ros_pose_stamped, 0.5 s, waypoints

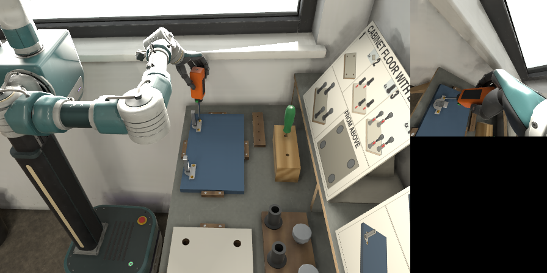R 444 202 198, 34 -9 -94, 24 97 -1, 36, tips 13 19 124, 20 70 125, 4 71 125, -13 71 121, -28 68 110. Base. Camera 608 -721 851, -11 70 -70, 99 10 -6
pose: {position: {x: 0.4441, y: 0.2025, z: 0.1980}, orientation: {x: 0.119, y: 0.977, z: -0.026, w: 0.175}}
gripper: {position: 0.0358}
thumb: {thumb_x: 0.0128, thumb_y: 0.0192, thumb_z: 0.1242}
index: {index_x: 0.0201, index_y: 0.0695, index_z: 0.1246}
middle: {middle_x: 0.0038, middle_y: 0.0705, middle_z: 0.1247}
ring: {ring_x: -0.0125, ring_y: 0.0710, ring_z: 0.1214}
little: {little_x: -0.0280, little_y: 0.0680, little_z: 0.1095}
base: {forward: 0.0000, left: 0.0000, turn_left: 0.000}

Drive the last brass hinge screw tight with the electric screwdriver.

pose: {position: {x: 0.4445, y: 0.2010, z: 0.1902}, orientation: {x: 0.119, y: 0.977, z: -0.030, w: 0.172}}
gripper: {position: 0.0206}
thumb: {thumb_x: 0.0173, thumb_y: 0.0602, thumb_z: 0.1096}
index: {index_x: 0.0206, index_y: 0.0493, index_z: 0.1179}
middle: {middle_x: 0.0051, middle_y: 0.0584, middle_z: 0.1203}
ring: {ring_x: -0.0125, ring_y: 0.0650, ring_z: 0.1204}
little: {little_x: -0.0279, little_y: 0.0678, little_z: 0.1095}
base: {forward: -0.0001, left: -0.0004, turn_left: 0.000}
